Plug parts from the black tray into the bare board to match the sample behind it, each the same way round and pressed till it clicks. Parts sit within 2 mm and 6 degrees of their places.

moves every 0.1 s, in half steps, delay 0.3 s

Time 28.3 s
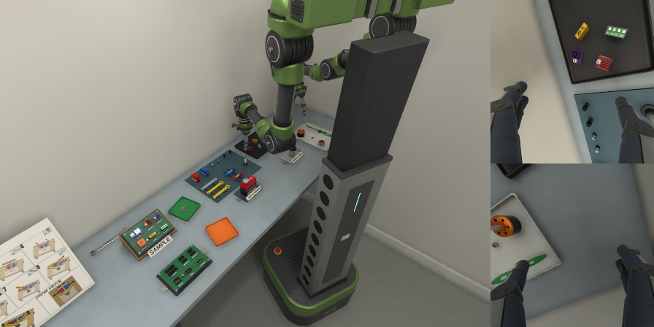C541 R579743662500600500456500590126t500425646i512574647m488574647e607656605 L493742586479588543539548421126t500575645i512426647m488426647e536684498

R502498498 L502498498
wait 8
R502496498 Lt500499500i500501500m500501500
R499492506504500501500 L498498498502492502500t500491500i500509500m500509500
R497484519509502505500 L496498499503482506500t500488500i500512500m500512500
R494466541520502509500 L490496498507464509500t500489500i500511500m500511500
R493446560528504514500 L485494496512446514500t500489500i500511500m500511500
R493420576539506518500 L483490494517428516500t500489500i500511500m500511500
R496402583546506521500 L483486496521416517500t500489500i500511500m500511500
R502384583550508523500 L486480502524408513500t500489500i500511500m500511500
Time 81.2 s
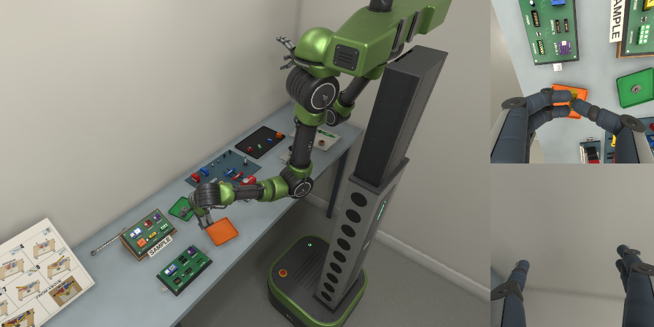C541 R547653646442521579488402517126t500425646i512574647m488574647e608694563 L456738429497600503434495575001t500509629i512491631m488491631e544699453

L470572395498484500500t500476477i500520487m500520486
L482556434
L493536467498494502500
L498518486
hold
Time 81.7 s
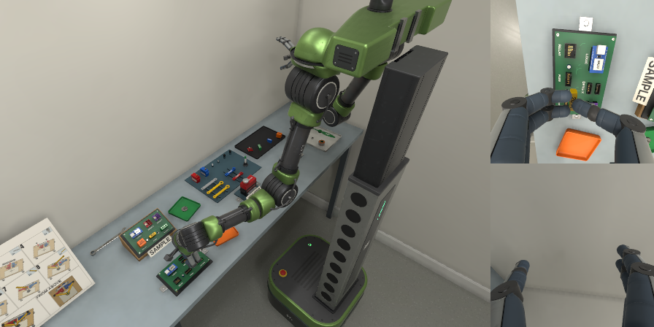C541 R547653645442521579488402517126t500425646i512574647m488574647e608693563 L447752402497600504425496566001t500509629i512491631m488491631e531696441

hold
hold
hold
hold
hold
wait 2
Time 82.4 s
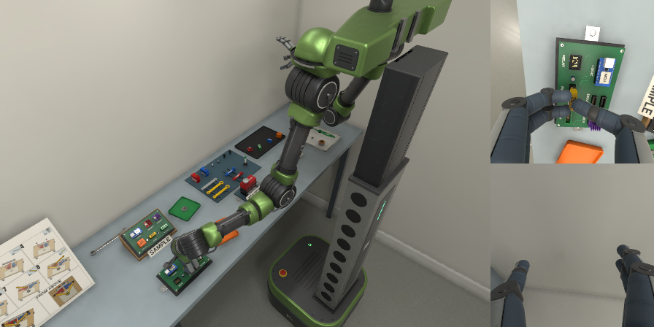C541 R547653645442521579488402517126t500425646i512574647m488574647e608693563 L447755401496600503424495565001t500509629i512491631m488491631e530696440

L504498501t500476476i500521486m500521485
hold
hold
L502498502
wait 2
L502504500
L502510500498500498500
L502512500
L502512500
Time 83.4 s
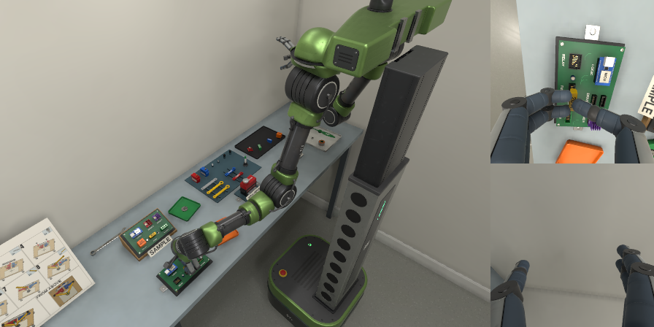C541 R547653645442521579488402517126t500425646i512574647m488574647e608693563 L447755401496600503424495565001t500509629i512491631m488491631e530696441

L502510500
L504510499
L504510499
L506514499
L508532499
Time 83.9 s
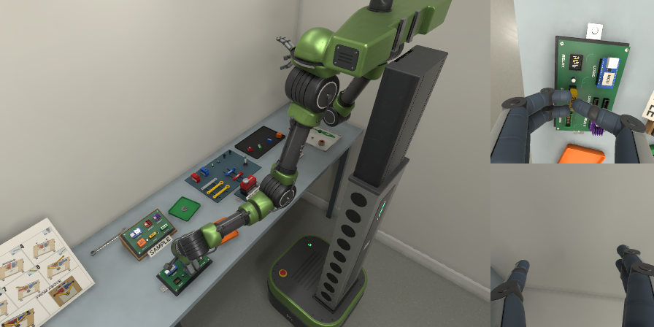C541 R547653645442521579488402517126t500425646i512574647m488574647e608693563 L447757401497600502424496565001t500509629i512491631m488491631e530696440

L512546498
L510538500
L506520501t500476479i500521485
L503508504
L501500504
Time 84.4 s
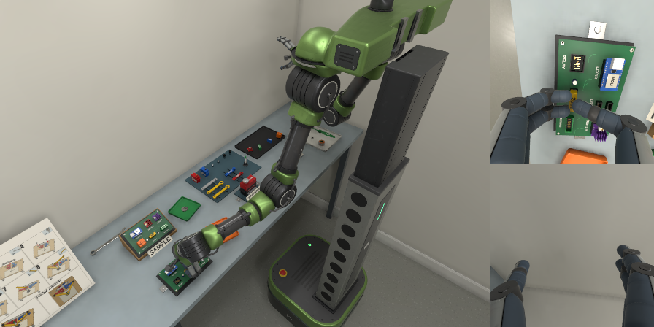C541 R548653646442521579488402517126t500425646i512574647m488574647e608693563 L447760401496600502424496565001t500509627i512491630m488491630e530695440

hold
hold
L502500502
hold
hold
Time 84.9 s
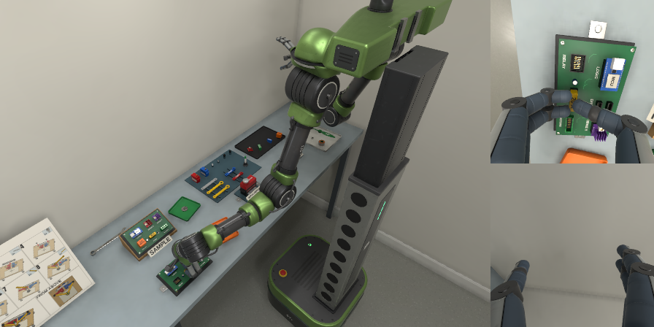C541 R547653645442521579488402517126t500425646i512574647m488574647e608694563 L447759401497600502424496565001t500509628i512491630m488491630e530696440

hold
L502498502t500486490i500511493m500511493
L502496502t500500499i500501500m500501500
L500492502t500502500i500499500m500499500
L501488504t500503500i500497500m500497500
L506478515500506500500t500505501i500495500m500495500
L515466534500512500500t500508501i500491500m500491500
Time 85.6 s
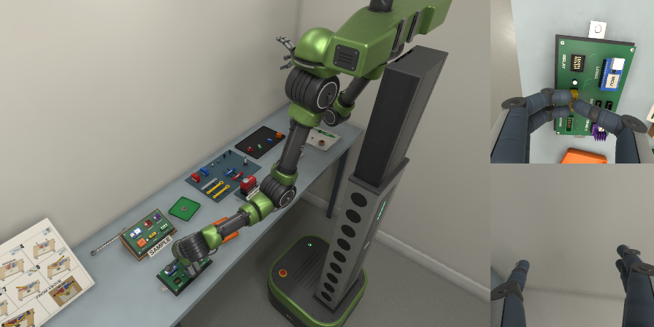C541 R547653645442521579488402517126t500425646i512574647m488574647e608693563 L447759401497600502424496565002t500509628i512491631m488491631e530696440

L531444570498524502500t500508501i500492500m500491500
L542426605498534502500t500506501i500494500m500494500
L558426643498546502500
L566436668498556500500t500502500
L572458681498560500500
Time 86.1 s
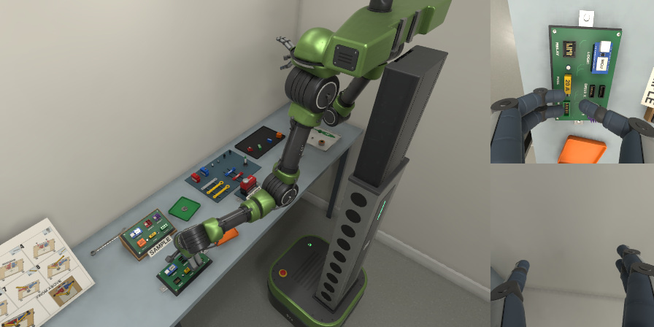C541 R547653645442521579488402517126t500425646i512574647m488574647e608693563 L450752410497600502431496573021t500519629i512481631m488481631e535697446

L575478687498562500500t500501500
L575492687500562500500
L575498689500564500500
L575498689500564500500
L575500689500564500500
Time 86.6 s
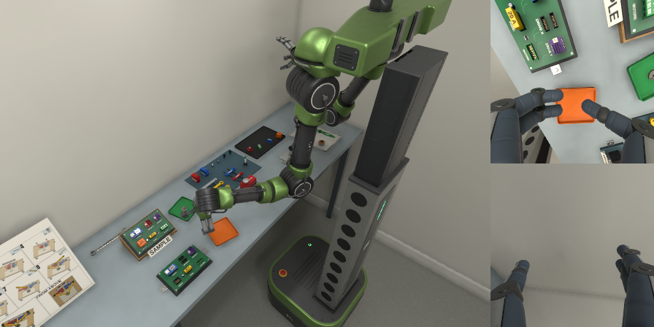C541 R547653646442521579488402517126t500425646i512574647m488574647e608693563 L463743445497600500465498594024t500521629i512480631m488480631e552700457

L575500687500564500500
L575500687500562500500
L575500687500562498500
L573500689500562498500
L573500689500564498500
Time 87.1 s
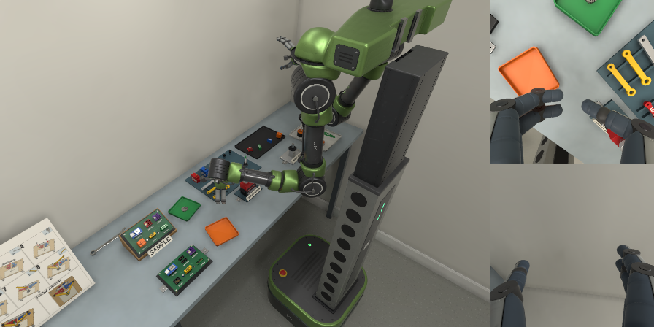C541 R548653646442521579488402517126t500425646i512574647m488574647e608693563 L478743483497600500509500600024t500521629i512480631m488480631e563699455

L573502691500564500500
L573500691502564500500
L575500691502564500500
L575500691500562498500
L575500691500562498500
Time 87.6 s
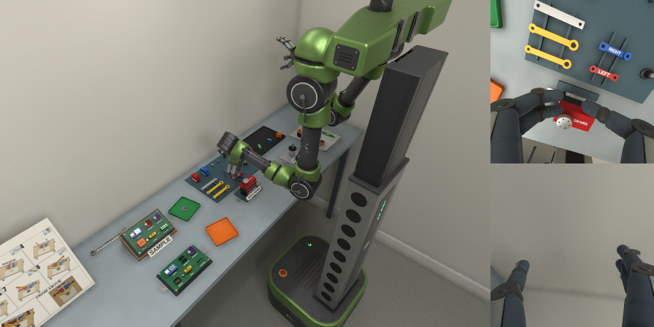C541 R547653646442521579488402517126t500425646i512574647m488574647e608693563 L492743521497600499550503587024t500521629i512480631m488480631e554699455

L575504691500562498500
L575512691500564498500
L573530687500562498500
L570550680500560498500
L562566655500552498500
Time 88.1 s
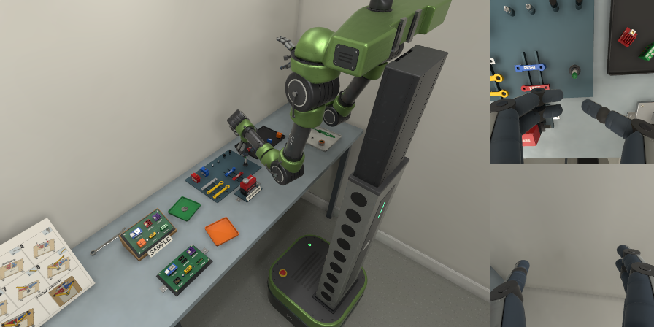C541 R547653646442521579488402517126t500425646i512574647m488574647e608694563 L507744559497600499582503557024t500521629i512480631m488480631e539697476

L551572624502542498500
L534560580502526500500
L519544544502516500500
L509524517
hold
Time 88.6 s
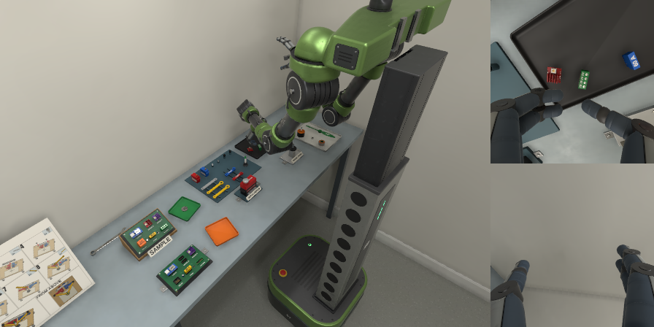C541 R548653646442521579488402517126t500425646i512574647m488574647e608694563 L518756589497600498596503527024t500521629i512480631m488480631e533684505

hold
hold
hold
hold
hold
hold
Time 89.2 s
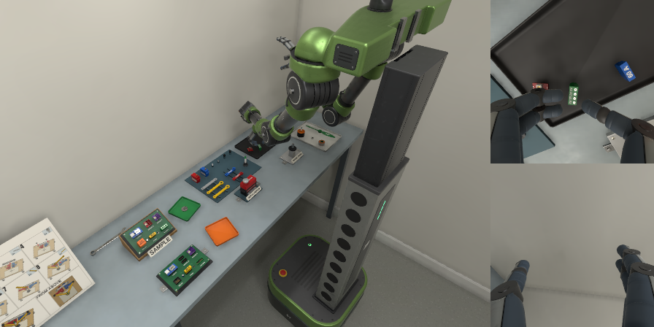C541 R548653646442521579488402517126t500425646i512574647m488574647e608694563 L519759591497600499597503523024t500521629i512480631m488480631e532681509

L499498496
L499498494
hold
L499500496
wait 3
L500504498
L500512500502498500500
L500518500
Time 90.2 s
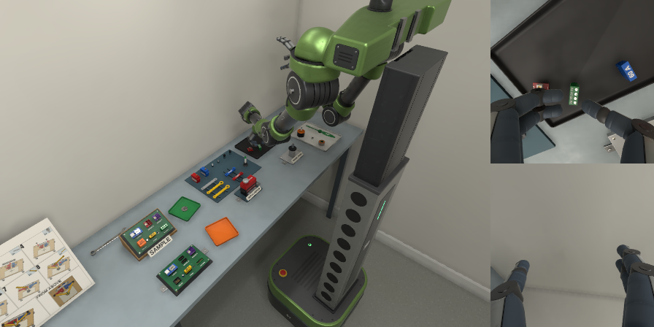C541 R548653646442521579488402517126t500425646i512574647m488574647e608694563 L519760591497600499597503524024t500521629i512480631m488480631e532682509

L500520500
L502516498
L502510498
hold
hold
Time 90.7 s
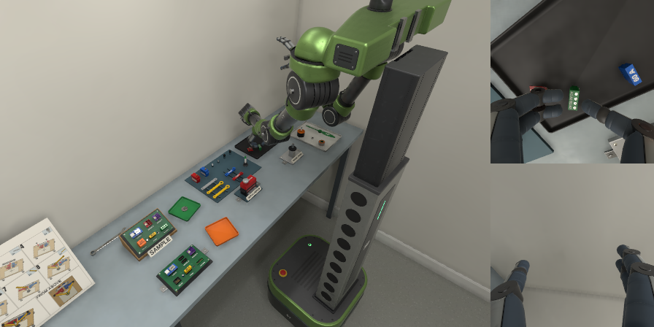C541 R548653646442521579488402517126t500425646i512574647m488574647e608694563 L519763592498600500597502524024t500521629i512480631m488480631e532681510

hold
Lt500496500i500504500m500504500
Lt500495500i500505500m500505500
Li500505500m500505500
Lt500495500i500505500m500505500
Lt500495500i500505500m500505500
Lt500495500i500505500m500505500
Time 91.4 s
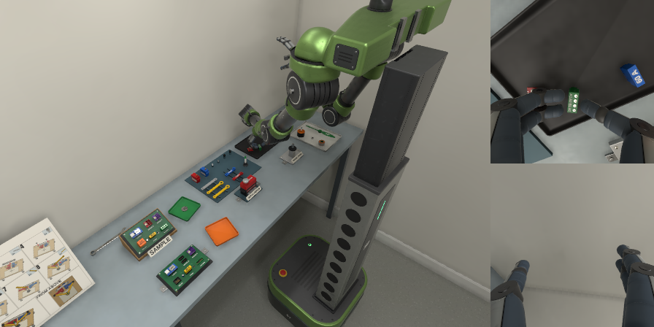C541 R548653646442521579488402517126t500425646i512574647m488574647e608694563 L519764592498600500597502524017t500517629i512484631m488484631e532681510

Lt500500501i500505500m500505500
L499500496t500497497i500502498m500502498
Lt500495497i500503498m500503498
hold
hold
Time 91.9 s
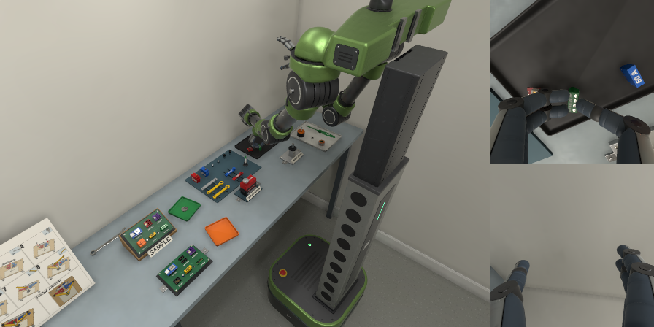C541 R548653646442521579488402517126t500425646i512574647m488574647e608694563 L519763592498600500597502524008t500514630i512489631m488489631e532681510

hold
L502498498t500496499i500504499m500504499
L502496498
L502494498
L499490496t500494497i500505497m500505497
L499486496
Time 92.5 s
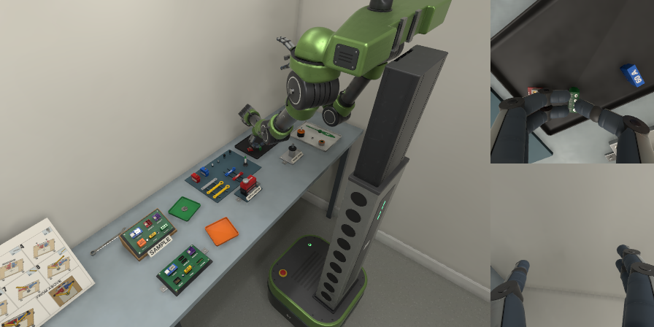C541 R548653646442521579488402517126t500425646i512574647m488574647e608694563 L519763592498600500597502524005t500511629i512489631m488489631e532681510

L499482496t500493496i500506497m500506497
L501482496t500492495
L502486498
Lt500491494m500507496
Lt500490494i500507496
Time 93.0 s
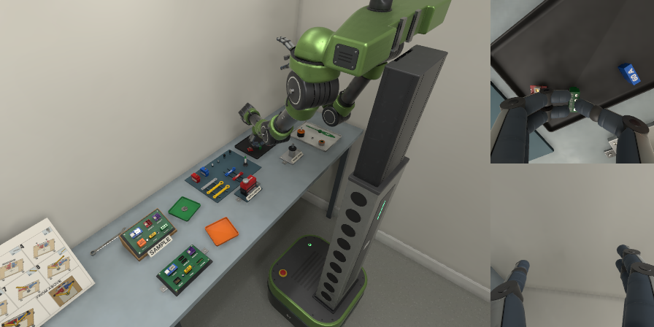C541 R548653646442521579488402517126t500425646i512574647m488574647e608694563 L519761591498600500597502524005t500512629i512490631m488490631e532681509

L500496498
hold
Lt500489493i500508496m500508496
L499492490500496500500
L492482477500492500500t500488492i500509495m500509495
L484460448500482500500
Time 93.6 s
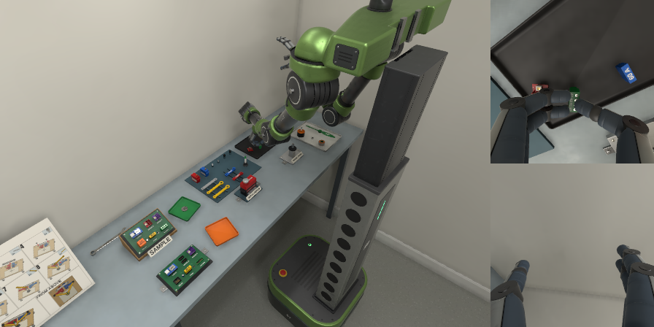C541 R548653646442521579488402517126t500425646i512574647m488574647e608694563 L519760592498600500597502524005t500511629i512490631m488490631e532682509

L471434413500472500500t500487491i500510495m500510495
L459412377502458500500
L449398348502448500500t500486490i500510494m500511494
L443402327502442500500
L440416319500440500500t500485489i500511493
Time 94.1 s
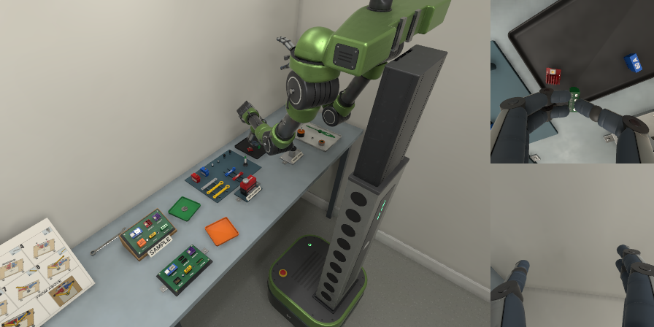C541 R548653646442521579488402517126t500425646i512574647m488574647e608694563 L515751581498600500593502537005t500511629i512490631m488490631e535690495

L440442317500438500500
L440466317500436500500t500484488i500512493m500512493
L440486319500436500500
L440496319500436500500
L440498319500438500500t500483487i500513492m500513492
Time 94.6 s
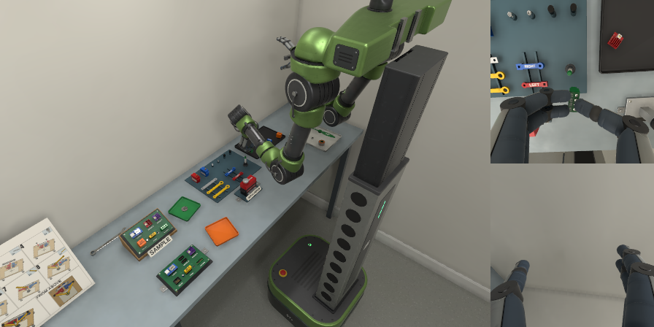C541 R548653646442521579488402517126t500425646i512574647m488574647e608694563 L503736546498600501570501572005t500511629i512490631m488490631e544699466

L440500317500438500500
L438500317500438502500t500482486i500514492m500514492
L438502317500436500500
L438500319500436500500t500481485i500515491m500515491
L440502319498436500500
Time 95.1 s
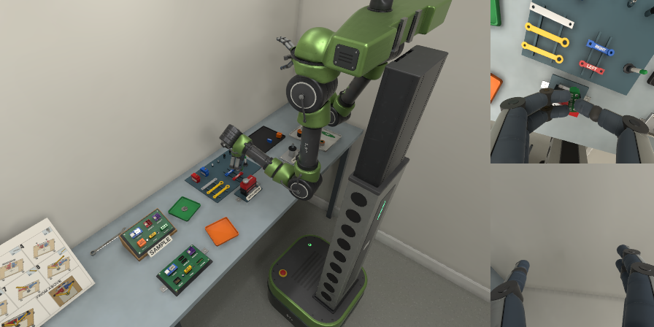C541 R548653646442521579488402517126t500425646i512574647m488574647e608694563 L490735510498600502533499594005t500511629i512490631m488490631e560699452

L440500319498436500500t500480484
L440502317498438500500
L438500317500438500500t500480483i500516490m500516490
L438500315500438500500
L438506315500436500500t500479482i500517489m500517489
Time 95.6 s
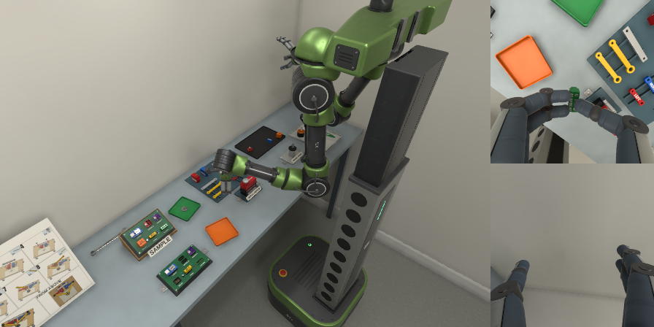C541 R548653646442521579488402517126t500425646i512574647m488574647e608693563 L478735474498600502490498599004t500511629i512490631m488490631e565698457

L440516315498436500500
L440536317498436500500t500478481
L441556321498438500500
L447574338500444498500t500478480i500518488m500518488
L455582363500454500500
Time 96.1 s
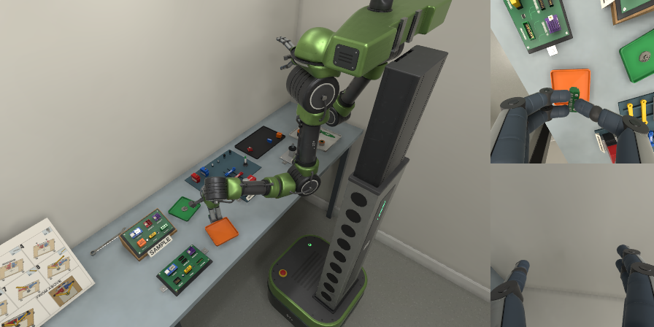C541 R547653646442521579488402517126t500425646i512574647m488574647e608693563 L466738438498600502449497586004t500511629i512490631m488490631e553699457

L469574400500466500500t500477479i500519488m500519488
L481558438498478500500
L491536467
L498518486t500476477i500520486m500520486
hold
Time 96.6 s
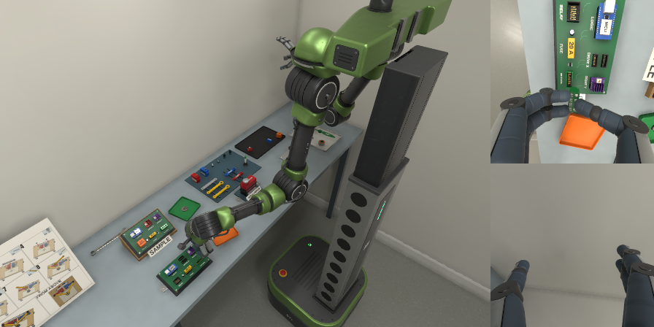C541 R547653645442521579488402517126t500425646i512574647m488574647e608693563 L457752413498600503425497566005t500511629i512489631m488489631e541699450

hold
hold
hold
hold
hold
hold
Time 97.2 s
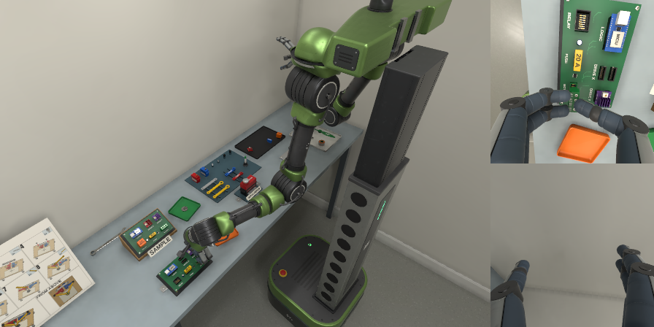C541 R547653645442521579488402517126t500425646i512574647m488574647e608693563 L456754411498600502424497565005t500511629i512489631m488489631e541699449

hold
L502498502
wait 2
L502506502
L502512502
L504514501
L504512501
L504510499
L502510500
L502512500
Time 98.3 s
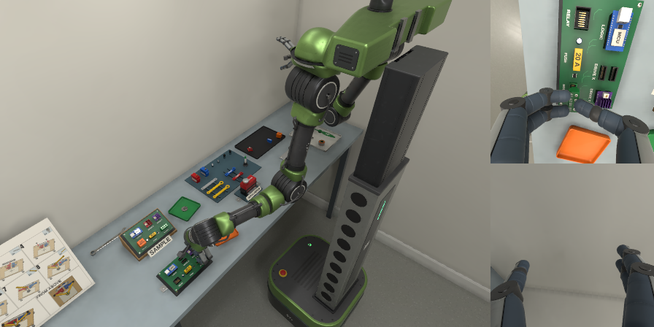C541 R547653645442521579488402517126t500425646i512574647m488574647e608693563 L457756411498600502424497565005t500511629i512489631m488489631e541699449

L504514499
L510532500
L514546500
L510540502
L507524503t500476480i500522485m500522485
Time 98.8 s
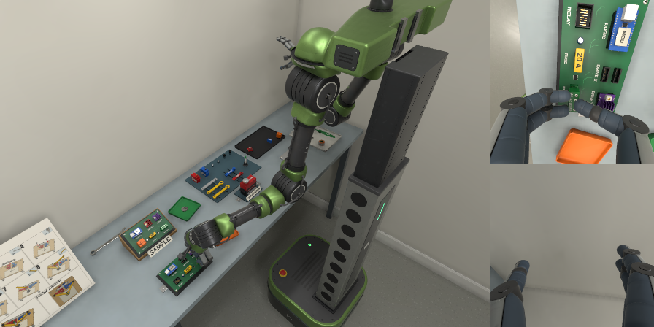C541 R548653645442521579488402517126t500425646i512574647m488574647e608693563 L457758411498600501424497565005t500511628i512489631m488489631e541699449

L505510505
L503502506
L503500506
hold
L503500504
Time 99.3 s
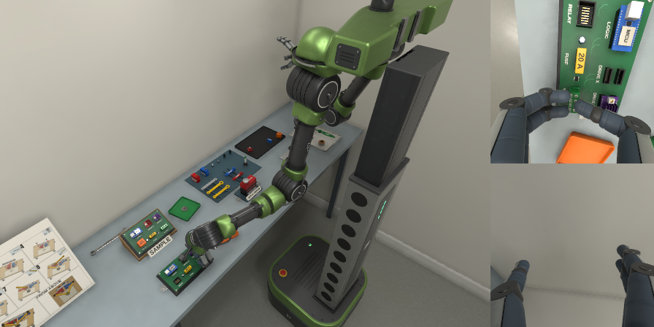C541 R548653646442521579488402517126t500425646i512574647m488574647e608694563 L457759411497600501424497565005t500511627i512489630m488489630e541699449

hold
hold
hold
L499504506
L497506509
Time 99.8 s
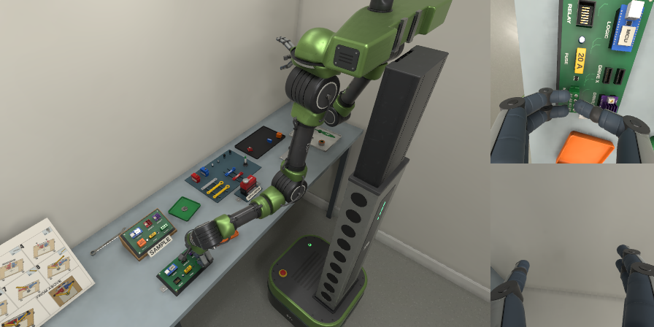C541 R547653645442521579488402517126t500425646i512574647m488574647e608693563 L457759411498600501424497565005t500511627i512489631m488489631e541699449

L496508511
hold
L497510509
L499508506
L503508504t500475477i500521487m500521487
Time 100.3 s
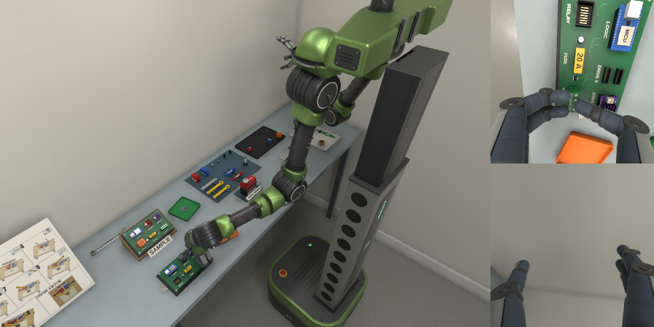C541 R548653645442521579488402517126t500425646i512574647m488574647e608693563 L456759411498600501424498565005t500511628i512489630m488489630e541699449

L505506503
L504504501
L505500503
hold
hold
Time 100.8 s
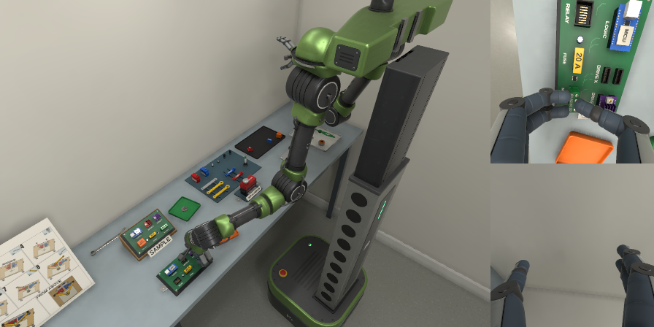C541 R548653645442521579488402517126t500425646i512574647m488574647e608693563 L456759411498600501424497565005t500511628i512490629m488490629e541699449

Lt500475476i500520488m500520488
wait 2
L508502499
L510504497
L512506496
L510508499
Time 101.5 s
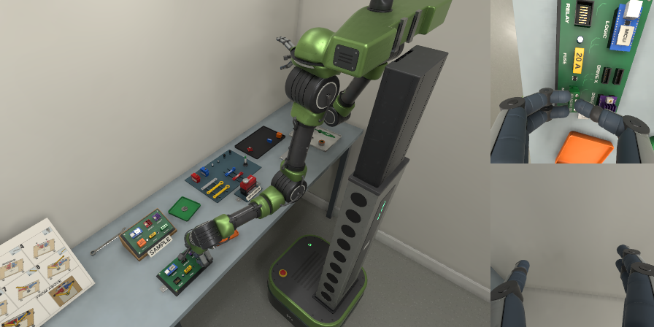C541 R547653645442521579488402517126t500425646i512574647m488574647e608693563 L456759411498600501424498565005t500511628i512490629m488490629e541699449

hold
hold
L506508501
L505506503
L503504504
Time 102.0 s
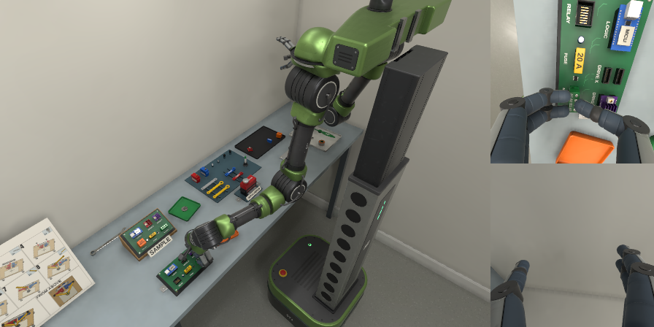C541 R547653646442521579488402517126t500425646i512574647m488574647e608693563 L457759411497600501424497565005t500511628i512489630m488489630e541699449

L503502504
L504500501
hold
hold
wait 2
L502498502t500485489i500511494m500511494
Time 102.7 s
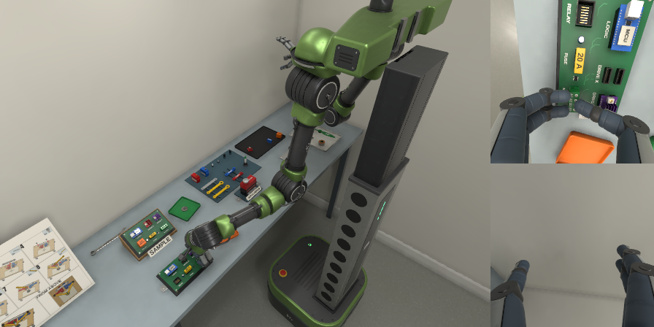C541 R547653645442521579488402517126t500425646i512574647m488574647e608694563 L457759411498600501424497565005t500511628i512489630m488489631e541699449

L502496502t500499500i500501500m500501500
L502494502t500502500i500499500m500499500
L503488506t500503500i500497500m500497500
L508478515500502502500t500505500i500495500m500495500
L515468532500506500500t500508500i500491500m500491500
L530444564500512500500t500511501i500488500m500488500
L545424598498518500500t500509501
L563420634498524500500t500506501
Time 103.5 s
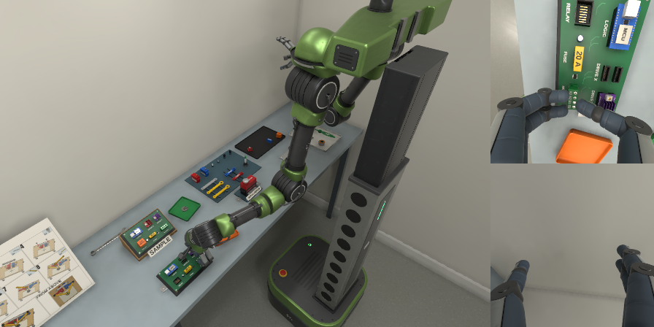C541 R547653645442521579488402517126t500425646i512574647m488574647e608693563 L457757413498600502424497565012t500515628i512486631m488486631e543699451

L574428657498530500500
L580450670500532500500
L581472674500534500500
L577488674502532500500
L571496675502532500500
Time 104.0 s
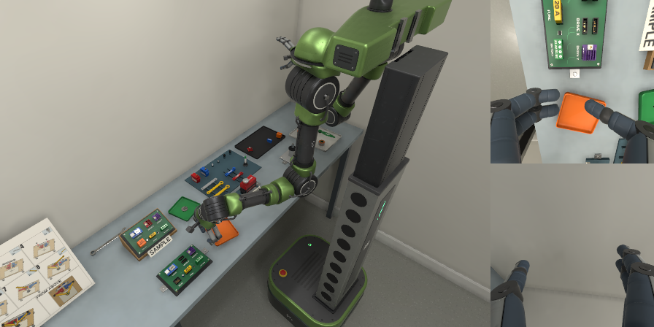C541 R547653646442521579488402517126t500425646i512574647m488574647e608693563 L467744435498600500435498576033t500525629i512475631m488475631e559699460

L565500676502532500500
L563500679500534500500
L571500675500532500500
L561500636502526500500
L541502581
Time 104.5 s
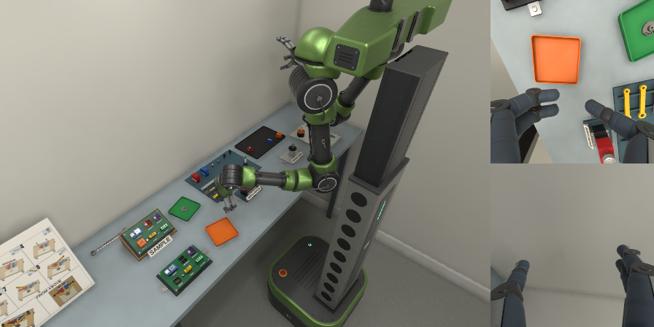C541 R548653646442521579488402517126t500425646i512574647m488574647e608693563 L481741471498600500453499588033t500526629i512475631m488475631e577696456

hold
hold
hold
hold
hold
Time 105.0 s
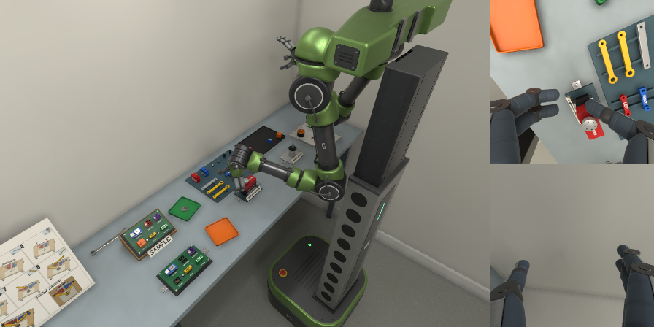C541 R548653646442521579488402517126t500425646i512574647m488574647e608693563 L490742492498600500465500594033t500526629i512475631m488475631e578695447

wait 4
L489500520500502500500
L483500545498506500500
L495500588498514500500
L523498624498520500500
L560498655500526500500
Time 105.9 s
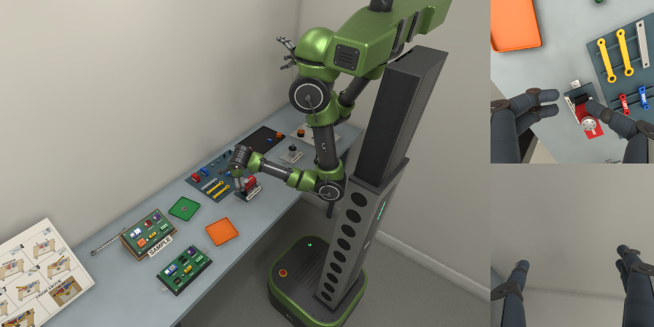C541 R548653646442521579488402517126t500425646i512574647m488574647e608693563 L489742493498600500466499594033t500526629i512475631m488475631e576696447

L588498669500530500500
L609498670500532500500
L616498665500534500500
L615498661500534500500
L607498662502534498500
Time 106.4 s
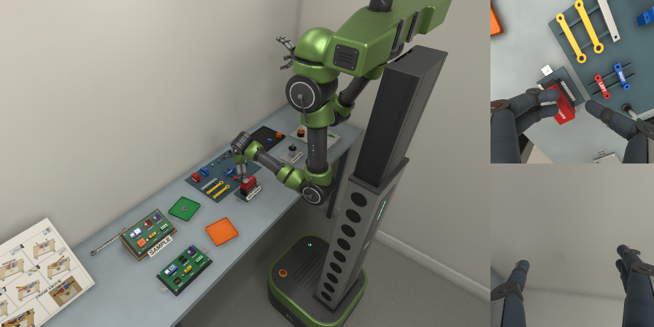C541 R547653646442521579488402517126t500425646i512574647m488574647e608693563 L497742520498600499481501598034t500526629i512475631m488475631e562698445

L600498669502534498500
L593498676502536498500
L590498681500536498500
L588498683500536498500
L588500683500534498500
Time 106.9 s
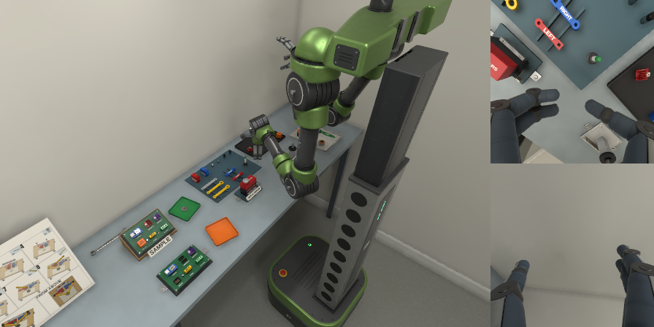C541 R548653646442521579488402517126t500425646i512574647m488574647e608694563 L518742554498600498504502600034t500526629i512475631m488475631e550699461

L588506681500534498500
L585522677502534498500
L582540670502532498500
L570558645502528498500
L556568617502522498500
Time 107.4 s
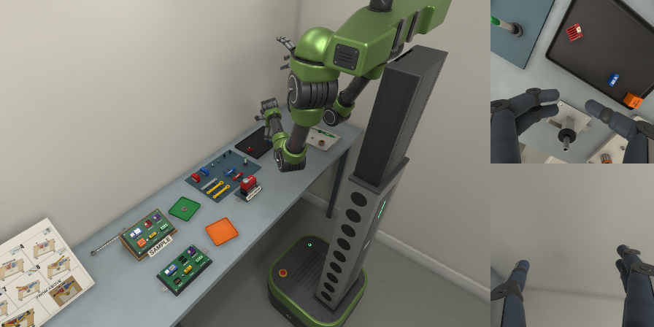C541 R548653646442521579488402517126t500425646i512574647m488574647e608694563 L536743591498600497528504596034t500526629i512475631m488475631e546692493

L533560574502514498500
L518544540502508500500
L504524514
hold
hold
